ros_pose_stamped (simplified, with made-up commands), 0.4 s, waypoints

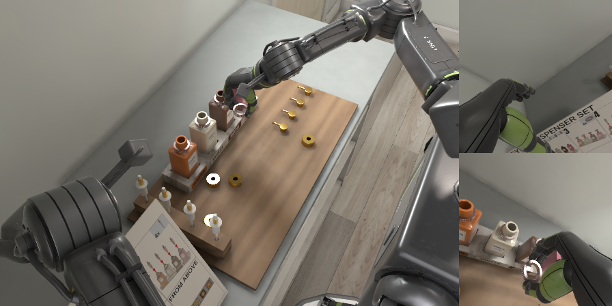R 517 -200 167, -1 0 -100, 97 -24 -1, 33, tips 15 23 124, 24 70 125, 7 71 125, -10 43 56, -22 41 51. L 467 355 411, 0 0 -100, -100 0 0, 96, tips 15 12 123, 21 -106 124, 4 -106 125, -13 -107 122, -28 -104 102. Base. Camera 158 455 920, 32 -54 -78, -86 -51 -1
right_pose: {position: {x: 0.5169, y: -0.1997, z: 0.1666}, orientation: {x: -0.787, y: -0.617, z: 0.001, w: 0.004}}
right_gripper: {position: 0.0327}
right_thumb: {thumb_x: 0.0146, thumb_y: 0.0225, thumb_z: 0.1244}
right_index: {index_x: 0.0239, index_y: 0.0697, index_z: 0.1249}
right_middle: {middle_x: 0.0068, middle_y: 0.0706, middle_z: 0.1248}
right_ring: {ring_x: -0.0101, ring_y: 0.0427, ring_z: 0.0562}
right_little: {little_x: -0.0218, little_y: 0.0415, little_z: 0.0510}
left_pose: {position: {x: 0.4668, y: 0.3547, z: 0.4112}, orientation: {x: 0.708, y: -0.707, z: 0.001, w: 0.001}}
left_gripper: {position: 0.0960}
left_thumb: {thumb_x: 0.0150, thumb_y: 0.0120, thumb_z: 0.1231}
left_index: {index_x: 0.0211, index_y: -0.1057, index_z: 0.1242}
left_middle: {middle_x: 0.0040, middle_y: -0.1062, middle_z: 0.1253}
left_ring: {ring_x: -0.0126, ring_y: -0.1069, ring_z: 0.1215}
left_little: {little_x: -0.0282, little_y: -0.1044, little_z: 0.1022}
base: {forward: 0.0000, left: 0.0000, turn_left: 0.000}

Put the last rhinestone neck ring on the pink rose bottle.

right_pose: {position: {x: 0.5666, y: -0.2793, z: 0.1937}, orientation: {x: -0.774, y: -0.633, z: 0.001, w: 0.002}}
right_gripper: {position: 0.0178}
right_thumb: {thumb_x: 0.0158, thumb_y: 0.0323, thumb_z: 0.1222}
right_index: {index_x: 0.0231, index_y: 0.0666, index_z: 0.1247}
right_middle: {middle_x: 0.0067, middle_y: 0.0658, middle_z: 0.1234}
right_ring: {ring_x: -0.0102, ring_y: 0.0427, ring_z: 0.0562}
right_little: {little_x: -0.0211, little_y: 0.0417, little_z: 0.0511}
left_pose: {position: {x: 0.4669, y: 0.3547, z: 0.4112}, orientation: {x: 0.708, y: -0.707, z: 0.001, w: 0.002}}
left_thumb: {thumb_x: 0.0150, thumb_y: 0.0119, thumb_z: 0.1231}
base: {forward: 0.0000, left: 0.0001, turn_left: 0.000}
